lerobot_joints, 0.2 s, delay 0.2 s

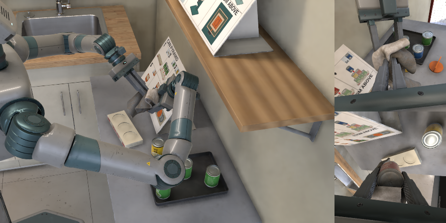R joints 64 29 -52 96 -83 88 99, 598 -37 225, -16 61 -78, -66 -65 -37, 58. L joints 60 36 -56 128 -121 68 13, 579 -7 264, 41 -66 -63, -90 -42 -14, 9. Torso joints 776. Base. Camera 6 -1086 1225, 40 64 -65, 87 -49 6
{"right_j1.pos": 64.0, "right_j2.pos": 28.8, "right_j3.pos": -52.1, "right_j4.pos": 95.8, "right_j5.pos": -83.5, "right_j6.pos": 88.2, "right_j7.pos": 99.4, "right_grip.pos": 45, "left_j1.pos": 60.3, "left_j2.pos": 35.6, "left_j3.pos": -56.3, "left_j4.pos": 127.9, "left_j5.pos": -121.3, "left_j6.pos": 68.4, "left_j7.pos": 13.2, "left_grip.pos": 7, "t1.pos": 776.4, "forward.pos": 0.0, "left.pos": 0.0, "turn_left.pos": 0.0}

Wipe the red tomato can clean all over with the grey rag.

{"right_j1.pos": 63.9, "right_j2.pos": 28.6, "right_j3.pos": -51.7, "right_j4.pos": 95.5, "right_j5.pos": -83.6, "right_j6.pos": 88.7, "right_j7.pos": 85.7, "right_grip.pos": 37, "left_j1.pos": 63.9, "left_j2.pos": 32.4, "left_j3.pos": -57.1, "left_j4.pos": 126.1, "left_j5.pos": -120.1, "left_j6.pos": 72.5, "left_j7.pos": 14.7, "left_grip.pos": 5, "t1.pos": 777.2, "forward.pos": -0.2, "left.pos": 0.6, "turn_left.pos": -0.1}
